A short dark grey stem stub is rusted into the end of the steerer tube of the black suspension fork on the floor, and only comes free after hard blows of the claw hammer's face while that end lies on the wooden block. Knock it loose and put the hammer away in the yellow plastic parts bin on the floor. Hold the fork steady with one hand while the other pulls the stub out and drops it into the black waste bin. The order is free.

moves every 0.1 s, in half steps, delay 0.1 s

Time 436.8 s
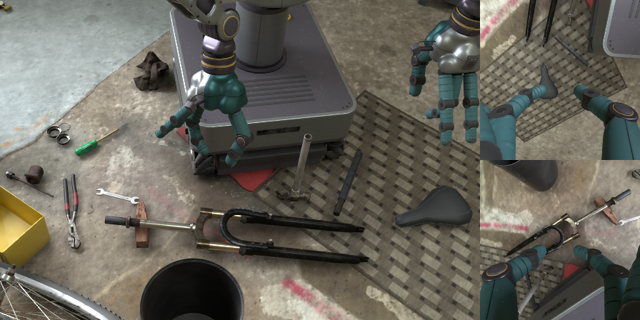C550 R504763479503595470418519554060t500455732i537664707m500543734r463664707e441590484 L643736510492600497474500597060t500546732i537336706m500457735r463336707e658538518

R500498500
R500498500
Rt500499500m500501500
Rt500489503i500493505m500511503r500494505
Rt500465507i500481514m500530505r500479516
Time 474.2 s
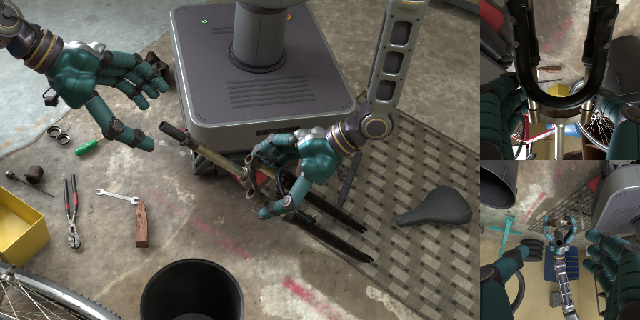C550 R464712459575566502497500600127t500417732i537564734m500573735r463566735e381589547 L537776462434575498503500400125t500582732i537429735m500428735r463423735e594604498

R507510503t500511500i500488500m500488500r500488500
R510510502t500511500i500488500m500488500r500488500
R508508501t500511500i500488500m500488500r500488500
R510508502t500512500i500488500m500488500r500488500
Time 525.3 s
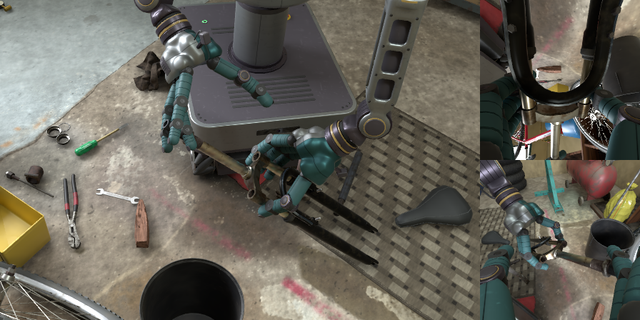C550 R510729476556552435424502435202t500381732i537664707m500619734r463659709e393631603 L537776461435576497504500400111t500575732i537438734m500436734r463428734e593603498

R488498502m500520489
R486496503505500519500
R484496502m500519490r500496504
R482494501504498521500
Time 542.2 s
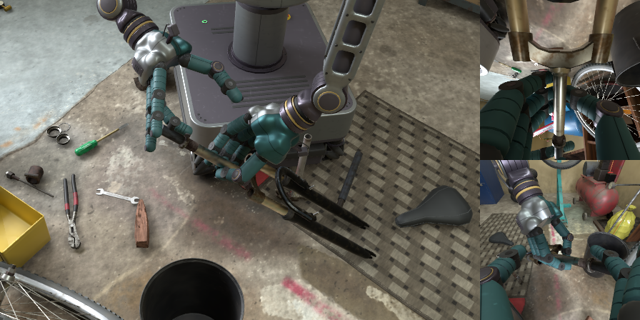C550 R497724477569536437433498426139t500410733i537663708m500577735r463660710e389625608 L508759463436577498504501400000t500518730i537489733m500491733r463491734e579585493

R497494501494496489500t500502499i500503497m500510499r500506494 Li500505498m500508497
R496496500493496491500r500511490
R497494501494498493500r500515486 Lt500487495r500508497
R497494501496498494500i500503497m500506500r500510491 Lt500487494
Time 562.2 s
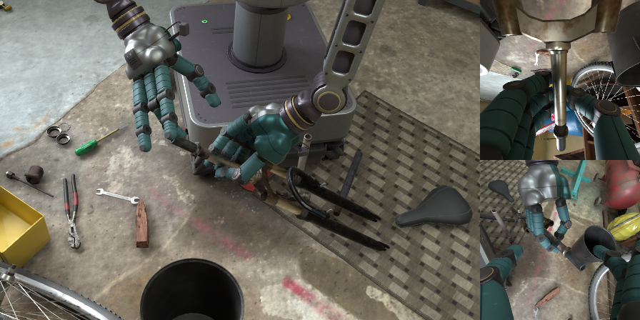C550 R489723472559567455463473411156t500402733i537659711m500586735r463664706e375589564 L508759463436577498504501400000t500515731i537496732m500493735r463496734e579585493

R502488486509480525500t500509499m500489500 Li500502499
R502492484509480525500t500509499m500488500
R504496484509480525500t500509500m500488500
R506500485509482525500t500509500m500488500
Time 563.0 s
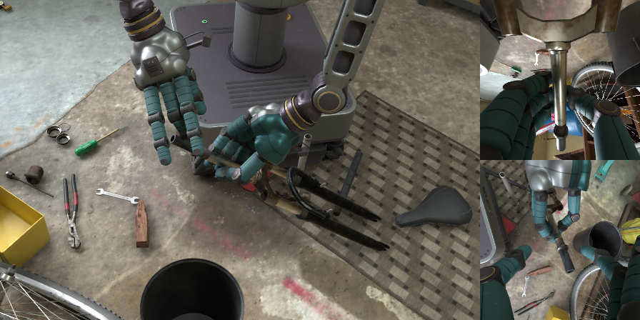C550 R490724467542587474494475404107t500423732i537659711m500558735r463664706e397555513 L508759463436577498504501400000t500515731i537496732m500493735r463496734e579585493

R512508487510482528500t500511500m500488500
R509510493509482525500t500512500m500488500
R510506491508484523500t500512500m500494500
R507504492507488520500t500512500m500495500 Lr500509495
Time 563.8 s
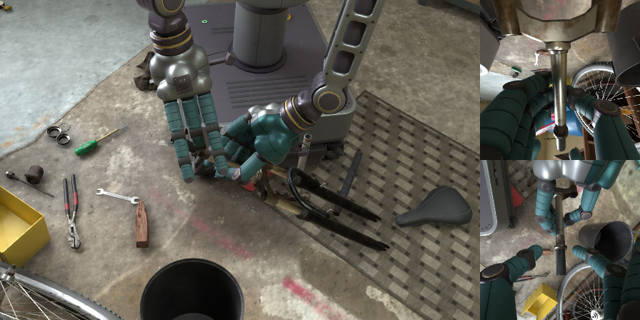C550 R492728462521597488518484403063t500448732i537659711m500539735r463664706e439538484 L508759463436577498504501400000t500515731i537496732m500493735r463496733e579584493

Rt500506498i500501499m500488497r500494505
R501496503t500504500i500505495m500501500r500499500
Rt500504501m500503501r500501499
Rt500503501
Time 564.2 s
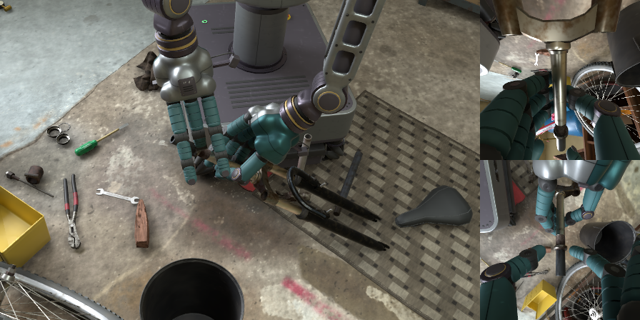C550 R492728462518598489519485403049t500455731i537658712m500532733r463661709e445537481 L508759463436577498504501400000t500515731i537496732m500493735r463496734e579584493

Rt500502500i500504496
Rt500502500m500501500
Ri500504496
Ri500504496
Ri500504496
Ri500504496
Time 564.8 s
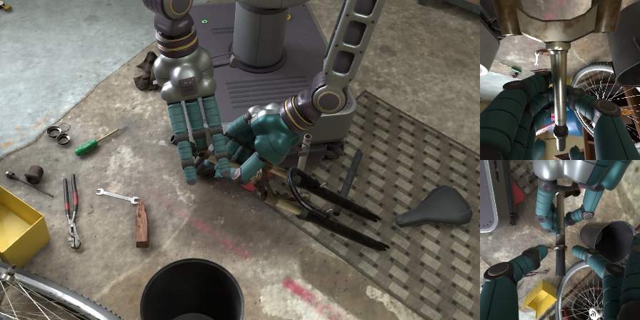C550 R492728462518598489519486403052t500458732i537655714m500538735r463665706e445537481 L508759463436577498504501400000t500515731i537496732m500493735r463496734e579584493

Ri500504496
R499500502i500510491m500499500
R503520499t500501500i500508493
R506542496i500507495
R510554496
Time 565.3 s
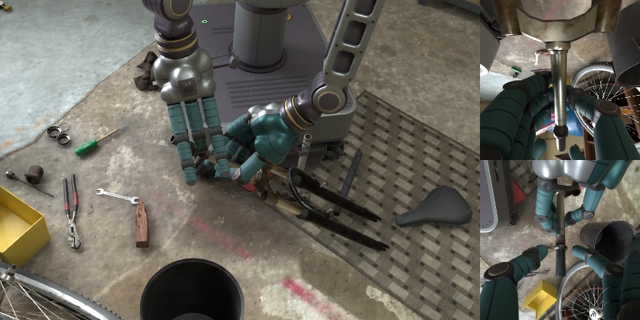C550 R492730462518598489519486403051t500459732i537656714m500538735r463665706e445538481 L508759463436577498504501400000t500515731i537496732m500493735r463496734e579584493

R511552494i500506494
R509542495i500506494
R507530499
R504514500 Lr500510495
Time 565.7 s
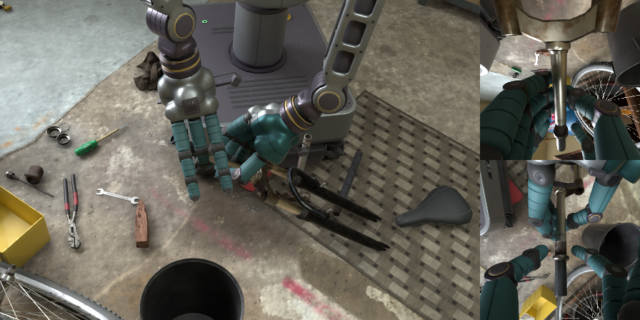C550 R494741461518598490519486403050t500459732i537661709m500538735r463665706e447549478 L508759463436577498504501400000t500515731i537496732m500493735r463496734e579584493

Li500501499
hold
Rt500503500m500497500
Rt500505500m500495500
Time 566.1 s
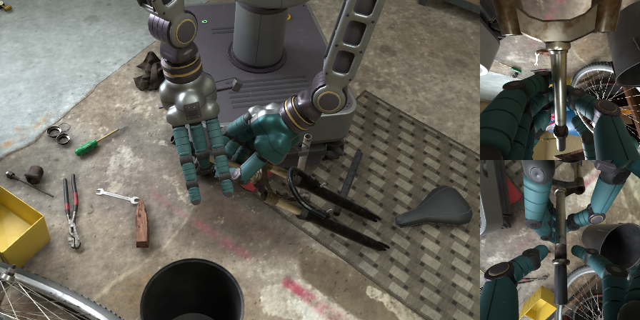C550 R495744460518598489519486403050t500459732i537664706m500538735r463665706e447552478 L508759463436577498504501400000t500515731i537495732m500493735r463496734e579584493

Rm500495500
Rt500505500m500495500
Rt500505500m500495500
Rt500505500m500495500
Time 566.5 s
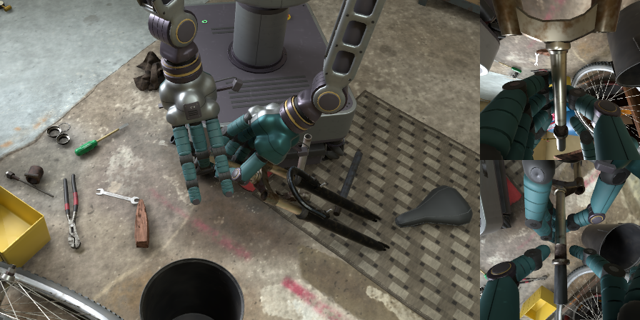C550 R495744460518598489519486403040t500464732i537664706m500532735r463665706e447552478 L508759463436577498504501400000t500515731i537495732m500493735r463496734e579584493

Rt500505500m500495500
Rt500505500m500495500
Rt500505500m500495500 Li500501500
Rt500504500m500495500
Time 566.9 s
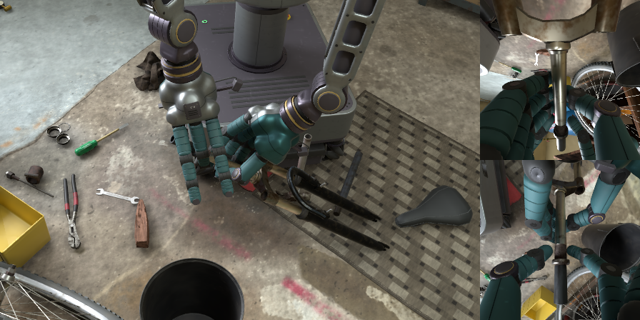C550 R495744460518598489519486403029t500470732i537664706m500527735r463665706e447552478 L508759463436577498504501400000t500515731i537495732m500493735r463496734e579584493

Rt500504500m500495500
Rt500504500m500495500
Rt500504500m500500499 Li500502499
Rt500499500m500498499
Rt500506498i500496504m500488496r500496504
Rt500512495i500493506m500477491r500490508
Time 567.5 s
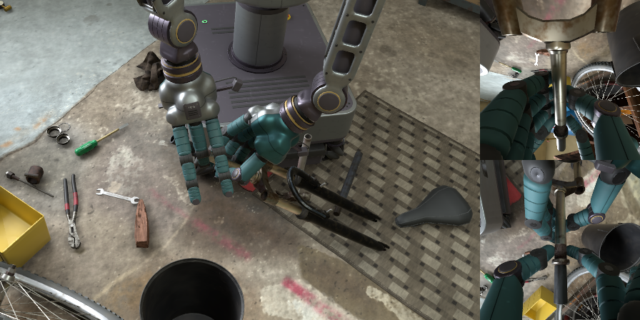C550 R495744460518598489519486403020t500475732i537664706m500523735r463664706e447552478 L508759463436577498504501400000t500515731i537495732m500493735r463496734e579584493

Rt500518492i500490508m500470487r500490508
Ri500490508r500490508
Rt500517493i500490508r500490507
Ri500490507r500490507
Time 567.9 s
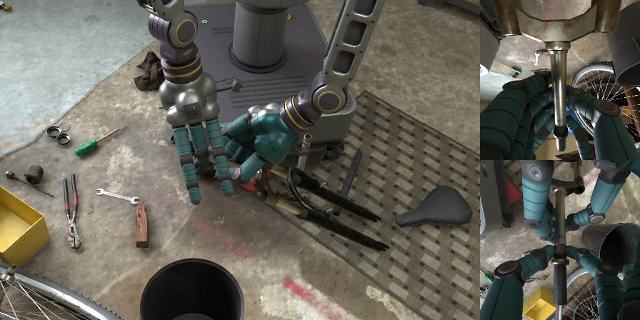C550 R495744460518598489519486403014t500477731i537653715m500520734r463653715e447552478 L508759463436577498504501400000t500515731i537495732m500493735r463496734e579584493

Ri500489507r500489507
Ri500489507r500489507
Ri500489506r500489506
R501492503i500489506r500489506
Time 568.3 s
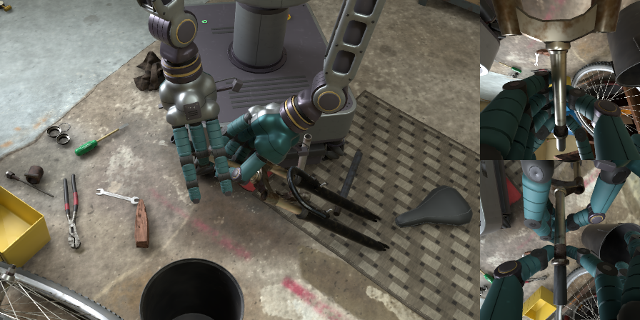C550 R495744460518598489519486403014t500477731i537640724m500520734r463640724e447552478 L508759463436577498504501400000t500515731i537495732m500493735r463496734e579584493

R504490502i500489506r500489506
R506488502i500490505r500490505
R506488502
R506486502
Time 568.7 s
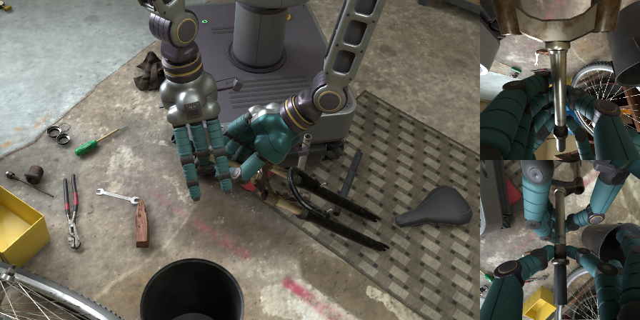C550 R495743460518598489519486403015t500477731i537628731m500520734r463627731e447552478 L508758463436577498504501400000t500515731i537495732m500492735r463497733e579584493

Li500503499
hold
Lr500507497
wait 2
L501496503500500500500
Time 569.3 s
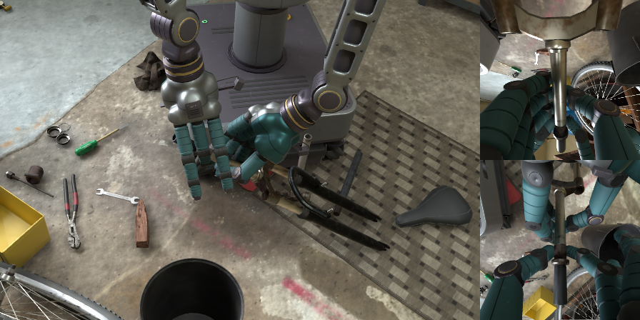C550 R496743460518598489519486403015t500477731i537626731m500520734r463625732e448551478 L508758463436577498504501400000t500514730i537497731m500492735r463499732e579584493

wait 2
R501490503 L502494501
L501496503500500500500
hold
Lt500485493i500502499
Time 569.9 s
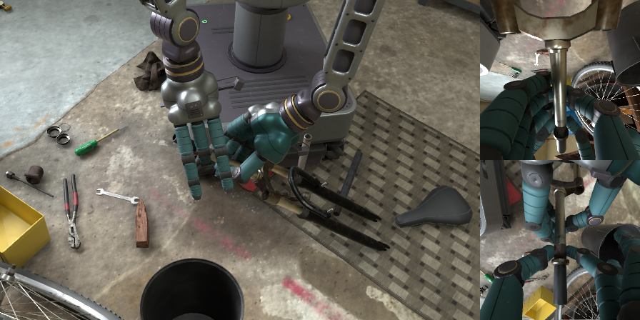C550 R496743460518598489519486403015t500477731i537626731m500520734r463625732e448551478 L508758463436577498504501400000t500514730i537498731m500492735r463500732e579584493

Li500501499m500512495r500505498
Lt500486493
Lt500494496m500505498r500502499
Lt500503500i500500501m500498501r500499500
Lt500504500i500498501m500496501
Lt500504500m500496501r500498500
Lt500504500i500497500m500496500r500498500
Li500496500m500497500r500497500
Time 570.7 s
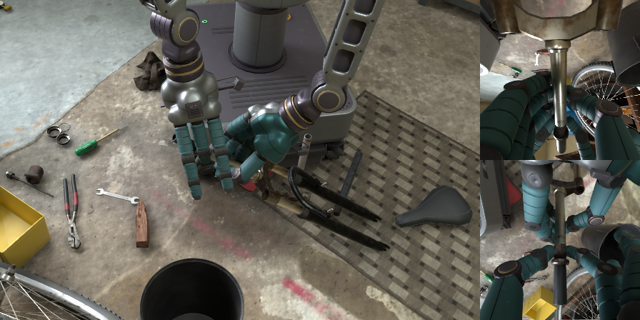C550 R496743460518598489519486403015t500477731i537626731m500519734r463625732e448551478 L508759463436577498504501400001t500517730i537497731m500488736r463498732e579584493

Lt500509500i500487501m500489499r500490499
Lt500514501i500481502m500485499r500477501
Lt500518501i500481502m500483499r500480501
Lt500520501i500480502m500482500r500479502
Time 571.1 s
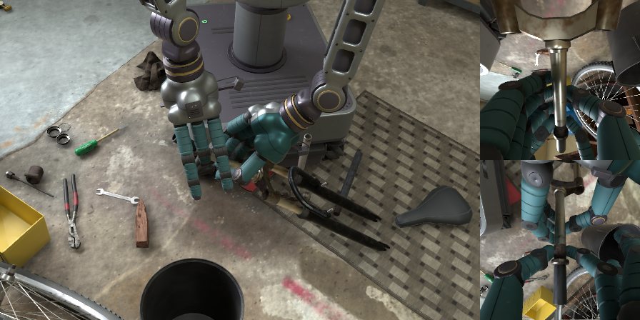C550 R495743460518598489519486403015t500476731i537626731m500519734r463625732e448551478 L508758463436577498504501400018t500525731i537486732m500479735r463489732e579584493

Lt500518501i500479502m500483500r500479502
Lt500511500i500484501m500489500
Lt500503500
L500496500t500499500i500496500
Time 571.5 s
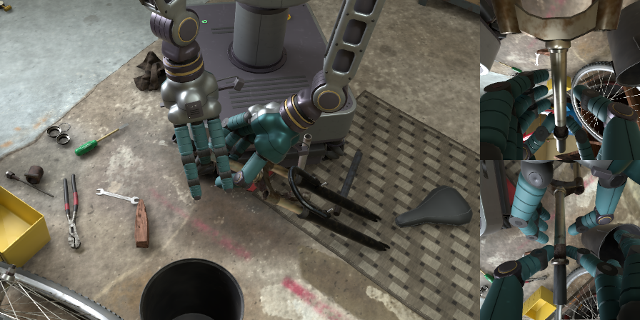C550 R495743460518598489519486403015t500476731i537626731m500519734r463625732e448551478 L508758463436577498504501400058t500546732i537462735m500459735r463463734e579584493

Lt500498500r500498500
hold
hold
R490508503 L508486501
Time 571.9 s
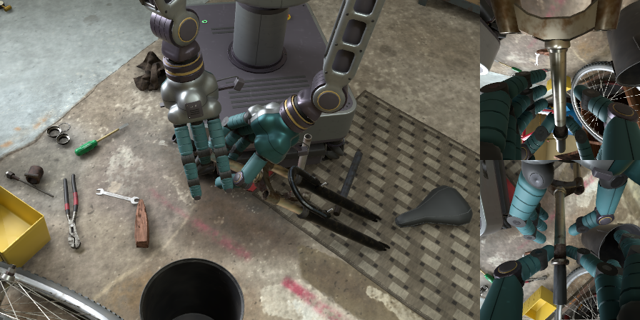C550 R495743460518598489519486403015t500476731i537626731m500519734r463625732e448551478 L508758463436577498504501400059t500545732i537458735m500458735r463458735e579584493

R479528504497500501500 L517478501500498500500
R467546506497502503500 L524470499
R467550508495502502500 L526466500502500501500
R465544507494504504500 L529460499
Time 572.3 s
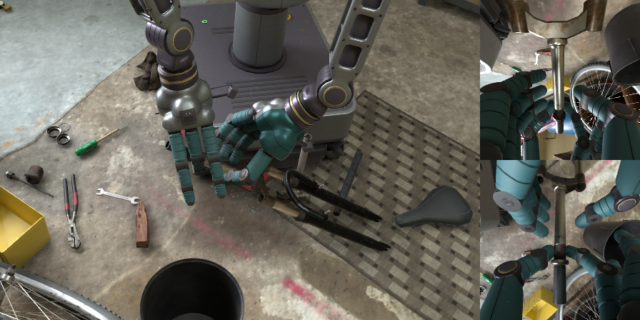C550 R491751461516598488519485403015t500476731i537626731m500519734r463625732e445558478 L512755463437577497505501400059t500545732i537458735m500458735r463458735e582580492

R464546509 L533458503
R467548506494504504500 L538456507
R467552506 L540456508
R471552508494504504500 L540458514
